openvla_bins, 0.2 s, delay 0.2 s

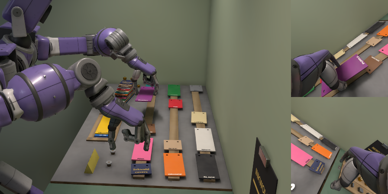R -42 126 903, 0 94 35, 100 2 -7, 48, tips 15 4 125, 15 90 126, 6 44 74, -10 40 66. L 2 -19 1328, 3 93 36, -99 -2 13, 35, tips 15 -13 124, 15 -80 125, 6 -44 63, -10 -42 56. Base. Camera 558, 0 -94 -35

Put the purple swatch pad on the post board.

128 128 128 128 128 128 129 128 128 128 128 128 128 128 128 128 128 128 128 98 135 109 128 129 129 52 128 128 128 128 128 128 128 128 128 128 128 128 128 128 128
